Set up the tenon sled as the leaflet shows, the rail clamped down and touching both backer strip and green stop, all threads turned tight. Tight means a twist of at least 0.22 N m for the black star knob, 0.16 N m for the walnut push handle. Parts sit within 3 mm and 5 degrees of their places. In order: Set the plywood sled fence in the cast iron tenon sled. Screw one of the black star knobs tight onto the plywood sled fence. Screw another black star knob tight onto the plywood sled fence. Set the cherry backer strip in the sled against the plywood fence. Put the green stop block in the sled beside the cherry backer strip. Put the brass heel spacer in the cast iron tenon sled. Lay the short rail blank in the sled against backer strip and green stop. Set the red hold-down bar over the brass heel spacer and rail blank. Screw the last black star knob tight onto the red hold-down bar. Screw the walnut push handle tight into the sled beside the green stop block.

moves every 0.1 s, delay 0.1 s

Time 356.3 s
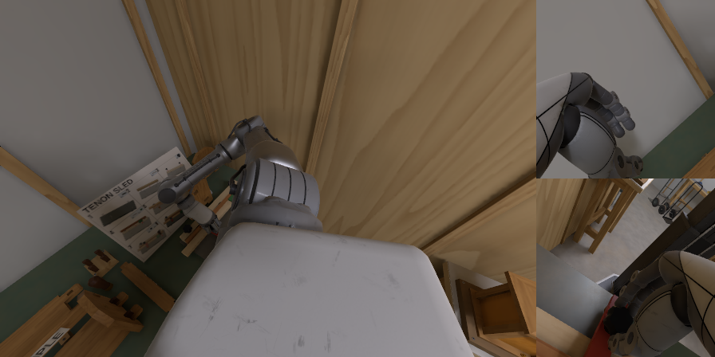C546 R435672346499600500587501451030t515526635i526573636m507572636r489544571e484583380 L333598225471591528566541437032t515473634i525425635m507426635r489425631e407593123 E419546

Rt505540483i497479493m499481491
Rt504539483r500500497
Rt504540483i497478492m499482492r500500497
Rt504539483r500500497
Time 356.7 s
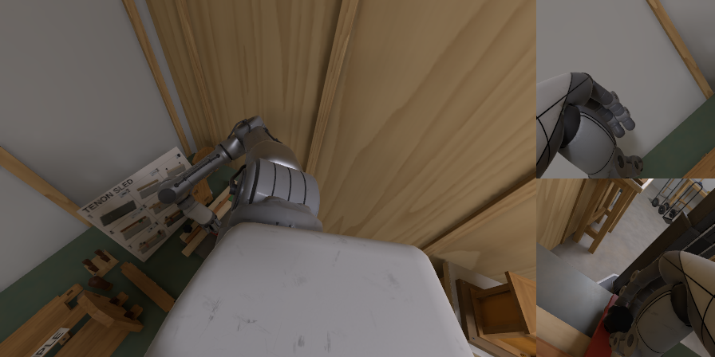C546 R435672345499600500587501451025t515529634i527572635m506569634r489544567e484583380 L333598225471591528566541437032t515473634i525425635m507426635r489425631e407593123 E419546

Rt504539483i496478492r500500497
R502498500500501500500t504538484m501484493r500501497
R501499500500511500500t504537485i496479493m501485494r500501497
R501499500500524500500t503536485m500486494r500501497e508492504
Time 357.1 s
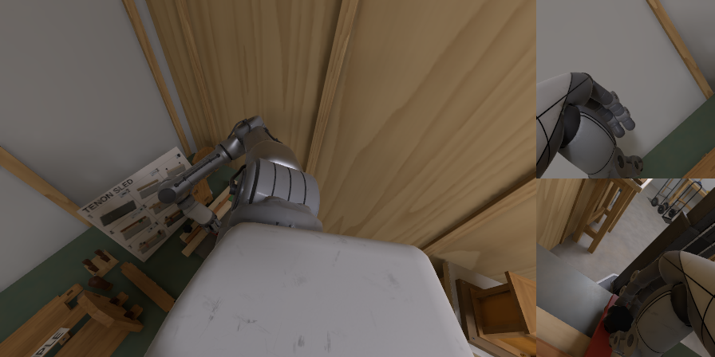C546 R435672345499600500586501449025t515529634i526572635m506568634r489544564e484583380 L333598225471591528566541437032t515473634i525425635m507426635r489425631e407593123 E419546

R501499500500538500500t503535486i497480493r500501497
R501499500500549500500t503533487m500487494
R502499500500554500500t503533488i496481494m501488495r500501499
R502499500499555500500t502532488r500501499
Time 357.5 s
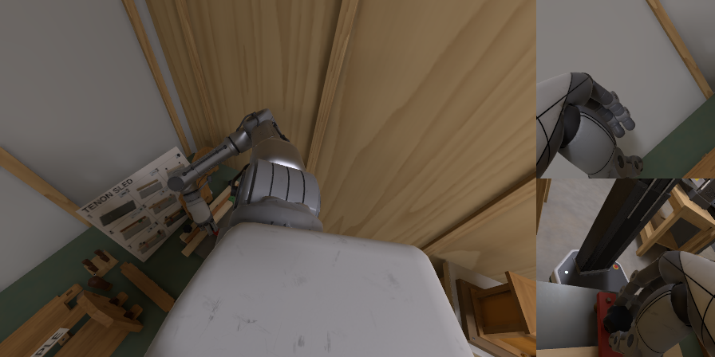C546 R435672346500600501534501406025t515529634i527572635m507568634r489546561e495576383 L333597225471591528566541437032t515473634i525425635m507426635r489425631e407593123 E419546

R503499500499556501500t502532488i496482494
R503499500500555501500t502532488
R503499500500547500500t502531488m499489495
R503499500500538500500t502531488e514478502
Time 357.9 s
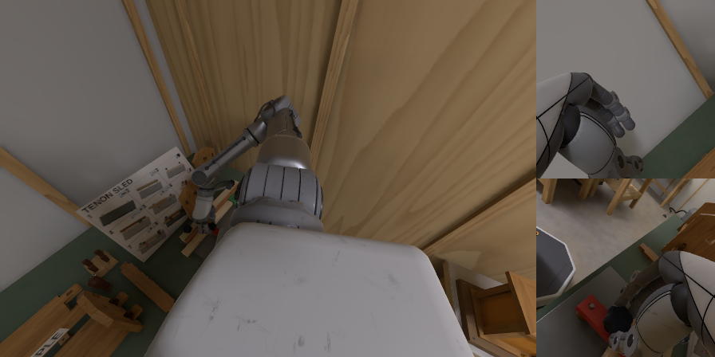C546 R434672346501600501460501408025t515529634i526572635m507568634r489547560e508566384 L333597225471591528566541437032t515473634i525425635m507426635r489425631e407593123 E419546

R503500500500534501500t502531488
R503500498500532501500t502533487i497480493m500487495e527504496
R503499496499531501500t503535486i497479493m500486495e546531488
R503499496499531501500t503537485i497479493e559552478
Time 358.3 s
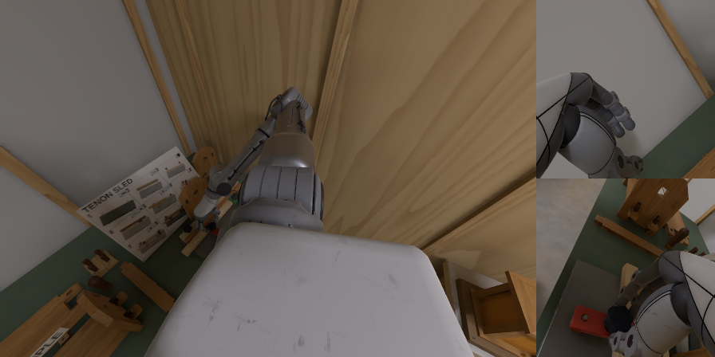C546 R435672347501600500423501437025t515528634i526571635m506567634r489547560e519567383 L333597225471591528566541437032t515473634i525425635m507426635r489425631e407593123 E419546

R503499497500533501500t503537485
R503499496501541501500t503536486i497481493m501488495
R503499496501549501500t502535487i497481494
R504499497501554500500t504534487i497483494m500486493
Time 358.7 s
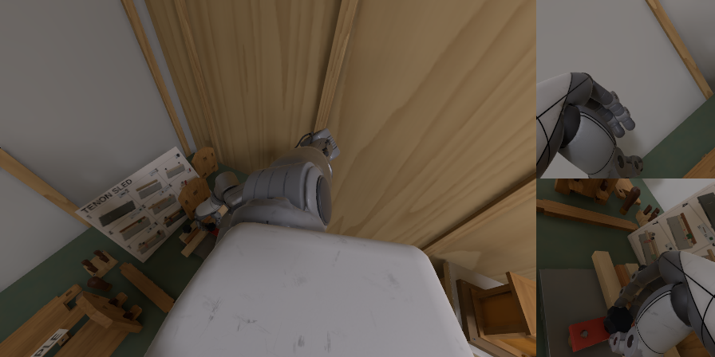C546 R435672346500600500401500489025t515528634i526571635m506568635r489547560e544599362 L333597225471591528566541437032t515473634i525425635m507426635r489425631e406593122 E419546

R503499496501555500500t503533488m500486494
R502499496501555500500t503532488
R502499496501555500500t503532489m500486494
R501499495500556500500t503532488e458555425
